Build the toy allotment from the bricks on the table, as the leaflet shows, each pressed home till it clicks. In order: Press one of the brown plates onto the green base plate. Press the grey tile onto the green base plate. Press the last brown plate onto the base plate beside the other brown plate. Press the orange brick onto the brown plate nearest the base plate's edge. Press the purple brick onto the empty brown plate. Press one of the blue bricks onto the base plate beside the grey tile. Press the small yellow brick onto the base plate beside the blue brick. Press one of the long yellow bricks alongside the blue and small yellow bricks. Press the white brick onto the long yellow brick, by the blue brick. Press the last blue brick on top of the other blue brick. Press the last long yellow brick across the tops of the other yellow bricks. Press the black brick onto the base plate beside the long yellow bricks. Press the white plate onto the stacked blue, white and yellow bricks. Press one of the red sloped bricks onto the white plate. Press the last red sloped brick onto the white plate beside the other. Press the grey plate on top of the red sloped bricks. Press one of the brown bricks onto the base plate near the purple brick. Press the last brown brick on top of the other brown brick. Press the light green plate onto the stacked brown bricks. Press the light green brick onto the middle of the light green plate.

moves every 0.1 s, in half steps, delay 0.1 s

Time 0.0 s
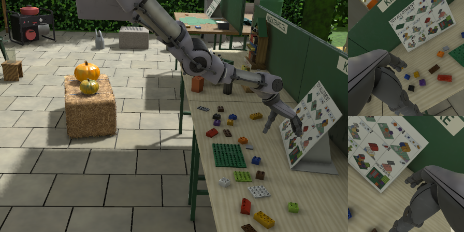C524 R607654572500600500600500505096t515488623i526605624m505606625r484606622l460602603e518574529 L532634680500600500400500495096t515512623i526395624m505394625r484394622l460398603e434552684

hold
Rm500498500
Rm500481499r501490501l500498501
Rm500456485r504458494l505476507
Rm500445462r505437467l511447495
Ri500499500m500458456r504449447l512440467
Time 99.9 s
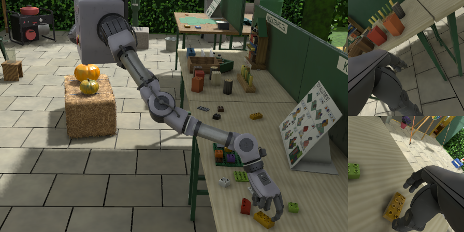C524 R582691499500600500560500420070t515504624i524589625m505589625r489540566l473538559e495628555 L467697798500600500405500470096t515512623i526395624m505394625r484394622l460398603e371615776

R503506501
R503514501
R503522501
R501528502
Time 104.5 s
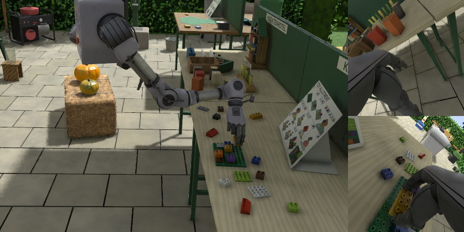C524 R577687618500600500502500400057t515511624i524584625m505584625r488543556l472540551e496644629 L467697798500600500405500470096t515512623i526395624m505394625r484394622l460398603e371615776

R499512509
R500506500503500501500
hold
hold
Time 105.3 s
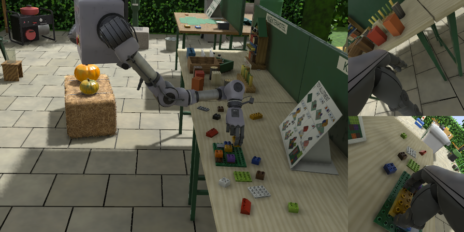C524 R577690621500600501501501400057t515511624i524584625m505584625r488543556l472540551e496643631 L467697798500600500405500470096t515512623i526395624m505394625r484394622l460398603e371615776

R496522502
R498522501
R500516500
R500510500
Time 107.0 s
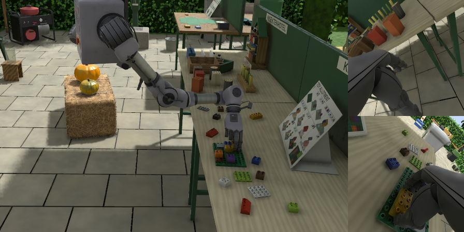C524 R576696622500600499501499400057t515511624i524584625m505584625r488543556l472540551e496644631 L467697798500600500405500470096t515512623i526395624m505394625r484394622l460398603e371615776

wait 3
R498504501
R497508499
R496514500
R491520499
R489526500
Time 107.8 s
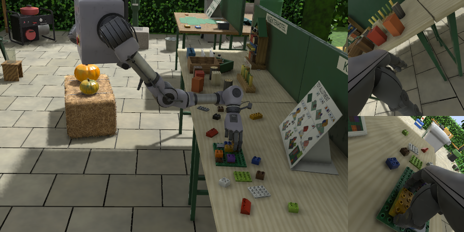C524 R576696622500600499501499400057t515511624i524584625m505583625r488543556l472540551e495644631 L467697798500600500405500470096t515512623i526395624m505394625r484394622l460398603e371615776

R487532499
R487530499
R485532500
hold
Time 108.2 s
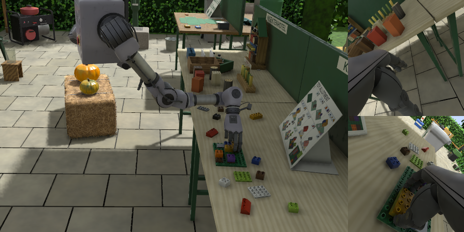C524 R576697621502600499501499400057t515511624i524583625m505583625r488543556l472540551e495644631 L468697798500600500405500470096t515512623i526395624m505394625r484394622l460398603e371615776

hold
R491518499t502529495i499486499m500487498
R496506500t500510500i500495500m500496500
R498502501t500499500i500501500m500500501
R500502500m500501500
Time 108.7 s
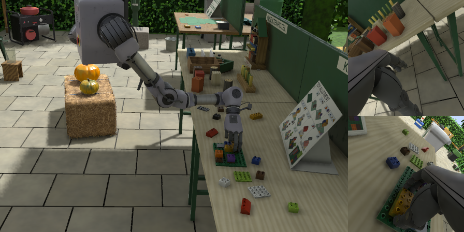C524 R576697621501600499501499400059t515509624i524584625m505583625r488543556l472540551e495644631 L467697798500600500405500470096t515512623i526395624m505394625r484394622l460398603e371615776

R500502500i500501500
Rt500500499i500501500m500501499
Rt500498500i500503500m500503500
Rt500493500i501506500m500507500r500499503l500499502
Rt500495500i500504500m500505500r500499505l500499504
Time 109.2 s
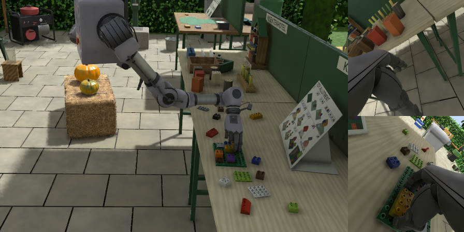C524 R576697621500600499501499400065t515507624i524587625m505586625r488543556l472540551e496644631 L467697798500600500405500470096t515512623i526395624m505394625r484394622l460398603e371615776

R500498500t500499500i500501500m500502500r500499505l500499504
R500488500i500498500m500499500r500499505l500499505
R499476498t500504501i500497501m500498501r500498506l500498505
R496462484500494500500t500507500i499494500m500495500
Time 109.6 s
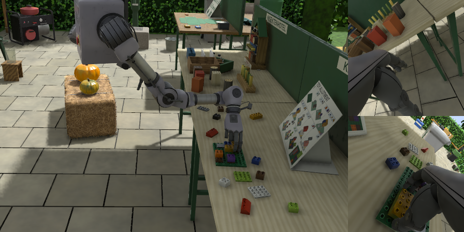C524 R576696621500600499501499400071t515504624i524589625m505590625r488541562l473539556e496644631 L467697798500600500405500470096t515512623i526395624m505394625r484394622l460398603e371615776

R490454465500488500500t500509500i499492500m500492500
R483464438500480500500t500511500i499490500m500490500
R475480415500472500500t500511500i499490500m500489500
R471494399500466500500t500504500i500495500m500495500
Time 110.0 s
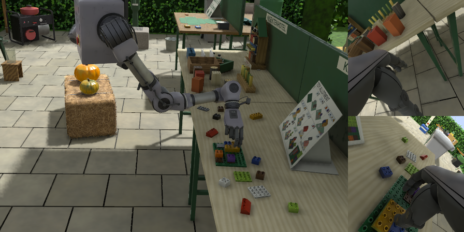C524 R573688612500600500512500401050t515514624i523579625m505580625r489540566l473537559e491648626 L467697798500600500405500470096t515512623i526395624m505394625r484394622l460398603e371615776

R469500398500464500500t500502500i500496500m500495500
R470500396500462500500m500499500
R470500396498464501500t501509499i500494499m500496499r500500498l500501499
R471500395498464501500t500502500i500499500m500499500r500500499l500501500
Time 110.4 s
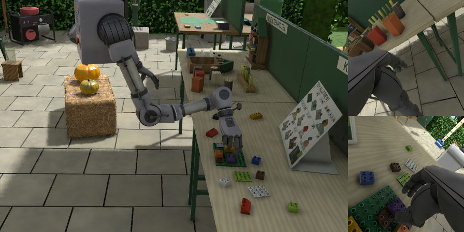C524 R567687591500600500537500407041t515518624i523573625m505575625r489540566l473537559e480656607 L467697798500600500405500470096t515512623i526395624m505394625r484394622l460398603e371615776

R470500398500464500500t500505500i500498500m500497500
R470500396500464500500t500498501i500502501m500500501r500500501l500500501
R471500399500466500500t500498500i500502500
R474502407500468500500
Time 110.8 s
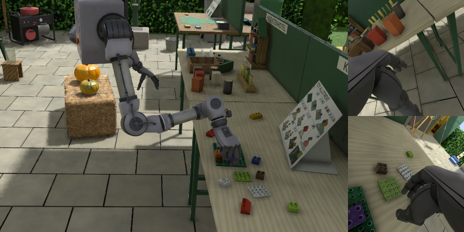C524 R561688570500600499559499420035t515522625i523572626m505572625r489540566l473538559e468655579 L467697798500600500405500470096t515512623i526395624m505394625r484394622l460398603e371615776

R477502419502470499500
R482510442502480499500
R488516462500486500500
R495516483
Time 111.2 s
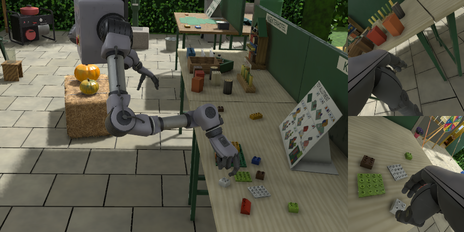C524 R557689554500600500573500432038t515520624i523574625m505573625r489540566l473538560e459641551 L467697798500600500405500470096t515512623i526395624m505394625r484394622l460398603e371615776

R498512494
hold
R500502500500500500500
hold
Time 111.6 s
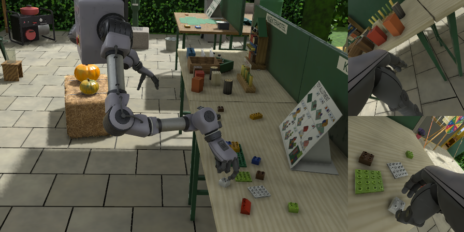C524 R556691553500600500575500433038t515520624i523574625m505573625r489540566l473538560e457639548 L467697798500600500405500470096t515512623i526395624m505394625r484394622l460398603e371615776

hold
R499506498
R499514498
R501522497
R501526497500498500500
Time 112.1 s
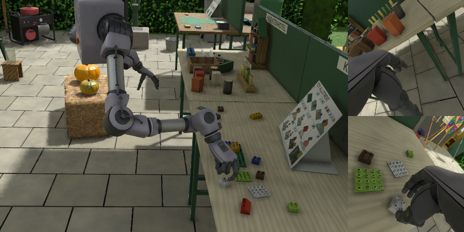C524 R556693553500600500575500433038t515520624i523574625m505573625r489540566l473538560e457639549 L467697798500600500405500470096t515512623i526395624m505394625r484394622l460398603e371615776

R501526497
R499522498t500502500i500498500m500498500
R500516500t500505500i500495500m500495500
R500510500m500495500
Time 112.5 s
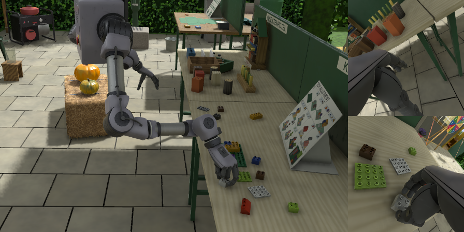C524 R556698552500600500575500434036t515521624i523573625m505572625r489540566l473538560e457642552 L467697798500600500405500470096t515512623i526395624m505394625r484394622l460398603e371615776

R500504500t500504500i500495500m500495500
Rt500501500i500495500m500495500
Rt500499500i500498500m500500499
Rt501513497i500495498m500494497r500500499l500500499
Rt502527492i499490497m500489496r500500497l500500497
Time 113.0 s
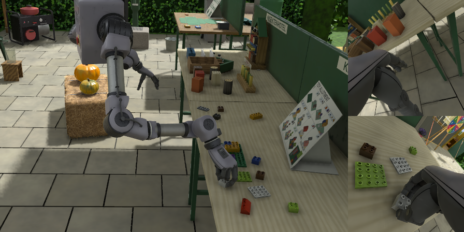C524 R556698552500600500575500434029t515523624i522567626m505567625r489540566l473538560e457643553 L467697798500600500405500470096t515512623i526395624m505394625r484394622l460398603e371615776

Rt504536487i499484495m500484494
Rt504533487r500500497
Rt504533487i499482495m500482493r500500497l500500498
Rl500500498
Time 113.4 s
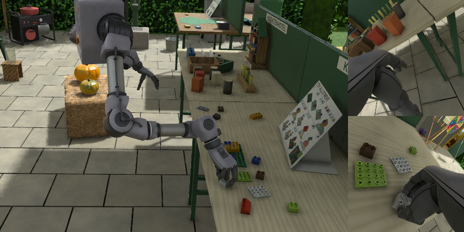C524 R556698552500600500575500434025t515527624i522567625m505567625r489540563l473538557e457643553 L467697798500600500405500470096t515512623i526395624m505394625r484394622l460398603e371615776

R500488500i499482494r500500497l500500498
R501472502r500501497l500500498
R504450516500496500500
R509438533500490500500r500501498l500501498
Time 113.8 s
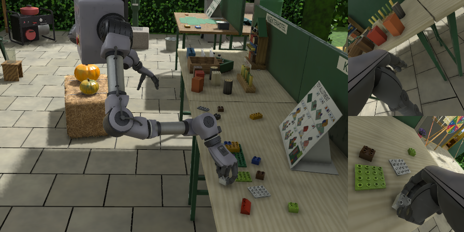C524 R556695553500600500575500434025t515526624i522567625m505566625r489540559l473538554e457641551 L467697798500600500405500470096t515512623i526395624m505394625r484394622l460398603e371615776

R517450562500482500500
R523472588500474500500r500501498l500501498
R527490608500470500500
R529498611500468500500
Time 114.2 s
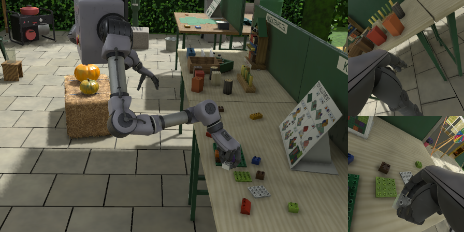C524 R560686567500600500584499446025t515526624i522567625m505566625r488542557l473539552e459644555 L467697798500600500405500470096t515512623i526395624m505394625r484394622l460398603e371615776

R530500609501470502500r500501499l500501499
R529500607500470500500
R531500611502468499500
R528502610502468499500
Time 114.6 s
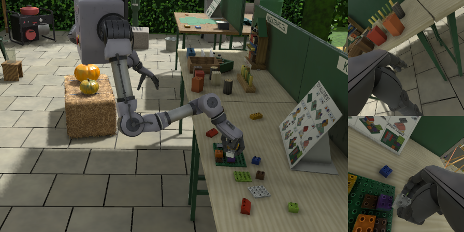C524 R566686590500600500594500466025t515526624i522567625m505566625r488543556l472540551e465656578 L467697798500600500405500470096t515512623i526395624m505394625r484394622l460398603e371615776

R529500607500468500500
R529500607500470500500
R529500601500472500500
R525502591500474500500
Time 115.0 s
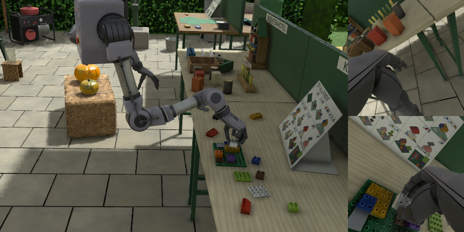C524 R572686612500600500599500487025t515526624i522567625m505566625r488543555l472540551e470659600 L467697798500600500405500469096t515512623i526395624m505394625r484394622l460398603e371615776

R518508568502480499500
R512514545502486499500
R505516522
R503512507500498500500
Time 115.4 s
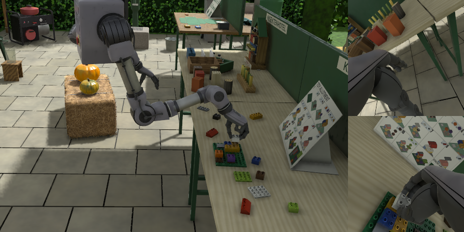C524 R576687624500600500600500500025t515526624i522567625m505566625r488543555l472540551e474658612 L467697798500600500405500470096t515512623i526395624m505394625r484394622l460398603e371615776

R500506500
hold
hold
hold
R502502499
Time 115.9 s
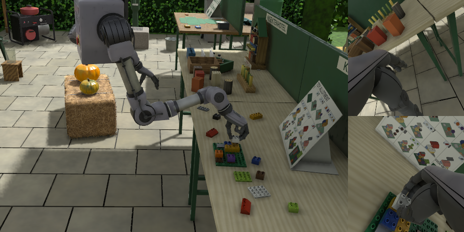C524 R576689625500600500600500501025t515526624i522567625m505566625r488543555l472540551e473658613 L467697798500600500405500470096t515512623i526395624m505394625r484394622l460398603e371615776

R502506499
R502508499499500498500
R500508500
R500506500
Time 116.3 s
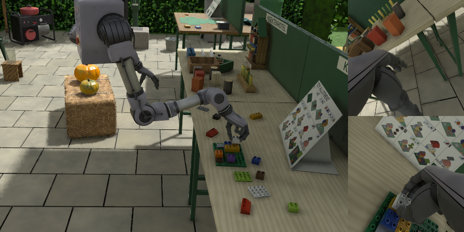C524 R576690625500600500600500501025t515526624i522567625m505566625r488543555l472540551e473658613 L467697798500600500405500470096t515512623i526395624m505394625r484394622l460398603e371615776

R500504500
R500504500
R500506500
hold
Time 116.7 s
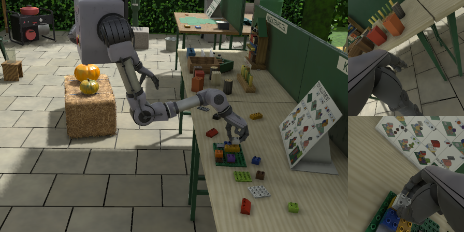C524 R576691625501600500600499501025t515526624i522567625m505566625r488543555l472540551e473658613 L467697798500600500405500470096t515512623i526395624m505394625r484394622l460398603e371615776

hold
R498504501
R498506501
R497510499
R496514500
R494516500
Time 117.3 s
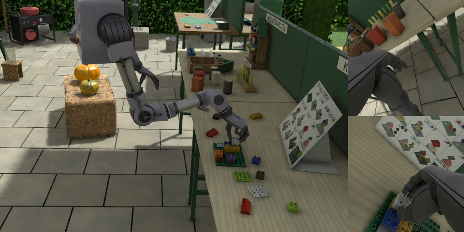C524 R576691625501600500600499501025t515526624i522567625m505566625r488543555l472540551e473658613 L467697798500600500405500470096t515512623i526395624m505394625r484394622l460398603e371615776

R494518500
R493518499
R493518499
hold
R491518499
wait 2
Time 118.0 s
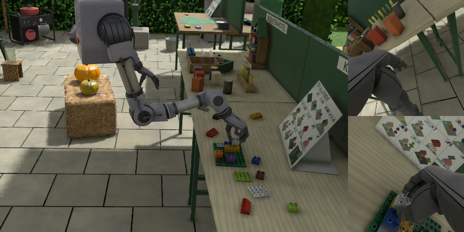C524 R576692625502600500600498501025t515526624i522567625m505566625r488543555l472540551e472659613 L468697798500600500405500469096t515512623i526395624m505394625r484394622l460398603e371615776

R496510500t502518495i499491498m500491497
R499504498t500499500i500499500m500499500
R500502500i500501500m500501500
R500500500
Rt500501500i500501500m500501500
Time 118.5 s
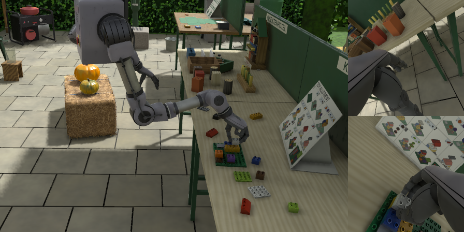C524 R576692625501600500600499501029t515524624i522568625m505567625r488543555l472540551e473658613 L467697798500600500405500470096t515512623i526395624m505394625r484394622l460398603e371615776

Rt500500499i500501500m500501500
Rt500496500i500505500m500505500r500500501
R500498500r500498505l500499504
R500488500m500503500r500497506
R501476497500498500500m500502500r500498507l500499505
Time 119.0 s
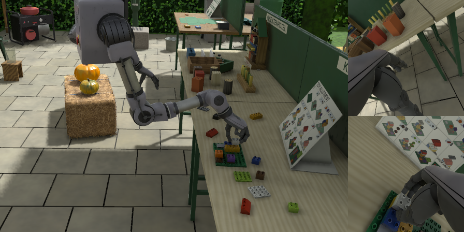C524 R576692625501600500600499501034t515522624i523571625m505571625r488543556l472540551e473658613 L467697798500600500405500470096t515512623i526395624m505394625r484394622l460398603e371615776

R505466491500492500500m500501500r500499506l500499504
R511462485500484500500r500500504l500499504
R517472473500472500500t500501500l500499503
R520488466500464500500
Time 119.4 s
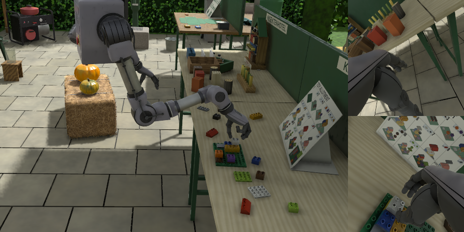C524 R577686624501600500600499507039t515520624i523573625m505573625r489540565l473538558e475658610 L467697798500600500405500470096t515512623i526395624m505394625r484394622l460398603e371615776

R521500463501462502500
R523500462501460502500
R523500462500460500500
R523498462500460500500
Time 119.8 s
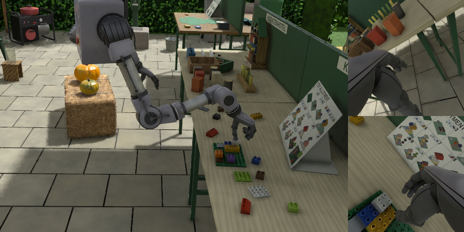C524 R581685617500600500596500529038t515520624i523573625m505573625r489540565l473538559e482655596 L467697798500600500405500470096t515512623i526395624m505394625r484394622l460398603e371615776

R523500462500460500500
R524500464502460499500
R523500462502460499500
R523500462500462500500
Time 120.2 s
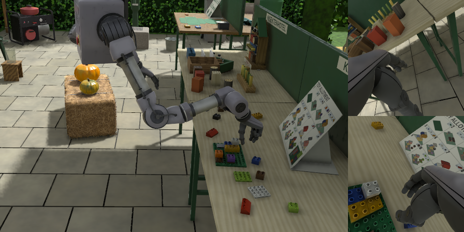C524 R587684609500600500581500559038t515521624i523573625m505573625r489540565l473538559e489649585 L467697798500600500405500470096t515512623i526395624m505394625r484394622l460398603e371615776

R523500462500460500500
R524500464500460500500
R522502465500464500500
R519508468500468500500
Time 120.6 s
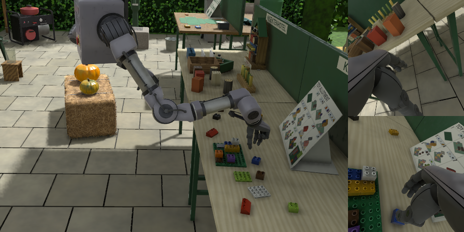C524 R592685601500600500561500580038t515521624i523573625m505573625r489540565l473538559e498641580 L467697798500600500405500470096t515512623i526395624m505394625r484394622l460398603e371615776

R512520478500476500500
R507530486498484501500
R502528495498492501500
R502520499
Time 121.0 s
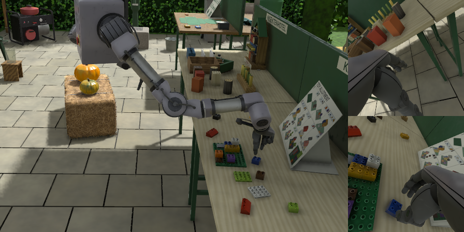C524 R594688596500600500545500589038t515521624i523573625m505573625r489540565l473538559e506635581 L467697798500600500405500470096t515512623i526395624m505394625r484394622l460398603e371615776

R502510499500500500500
hold
R500500500
hold
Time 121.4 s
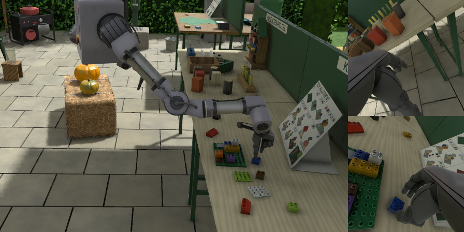C524 R595691596500600500544500590038t515521624i523573625m505573625r489540565l473538559e508634582 L467697798500600500405500470096t515512623i526395624m505394625r484394622l460398603e371615776

hold
R501506502
R501514502
R501522502
R500528500
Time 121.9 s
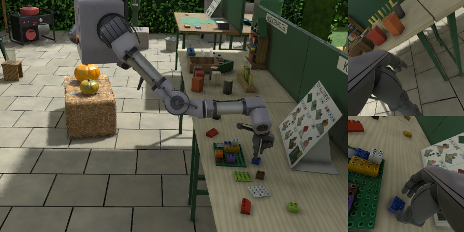C524 R595693596500600500544500590038t515521624i523573625m505573625r489540565l473538559e508634583 L467697798500600500405500470096t515512623i526395624m505394625r484394622l460398603e371615776

R500526500
R501522502t500501500i500498500m500498500
R501514502t500504500i500495500m500495500
R500510500m500495500
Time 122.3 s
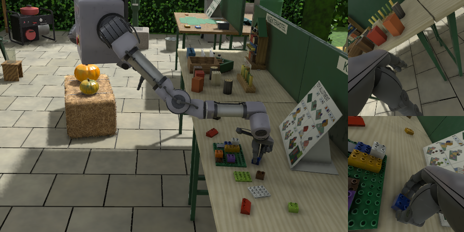C524 R595698596500600500544500590036t515521624i523572625m505572625r489540565l473538559e509633585 L467697798500600500405500470096t515512623i526395624m505394625r484394622l460398603e371615776

Rt500504500i500495500m500495500
Rt500504500i500495500m500495500
Rt500501500i500499500m500499500
Rt501513497i500494498m500494497r500500499l500500499
Rt503526491i499488496m500489494r500500497l500500497
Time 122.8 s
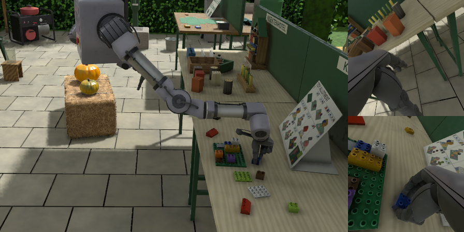C524 R595698596500600500544500590029t515524625i522568626m505567626r489540565l473538559e509633585 L467697798500600500405500470096t515512623i526395624m505394625r484394622l460398603e371615776

Rt504535487i499484495m500484493
Rt504533487r500500497
Rt503533487i499483495m500484494r500500497l500500498
R500498500l500500498
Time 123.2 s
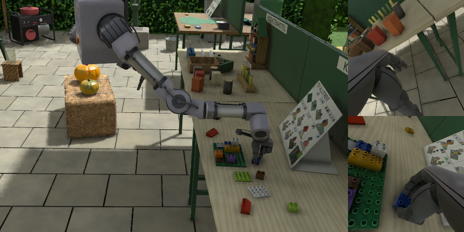C524 R595699596500600500544500590025t515526624i522567625m505567625r489540562l473538556e509633585 L467697798500600500405500470096t515512623i526395624m505394625r484394622l460398603e371615776

R500486500m500483493r500500497l500500498
R499470503500498500500i499482494r500501497l500501498
R493446509500494500500
R481428521500490500500t505532487r500501498l500501498
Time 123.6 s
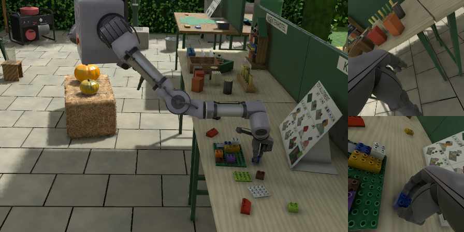C524 R595696596500600500544500590025t514527624i522567625m505567625r489540559l473538554e508634584 L467697798500600500405500470096t515512623i526395624m505394625r484394622l460398603e371615776

R459432543500480500500
R440452564501472502500
R427476580501466502500r500501499l500501499
R426492583501464502500
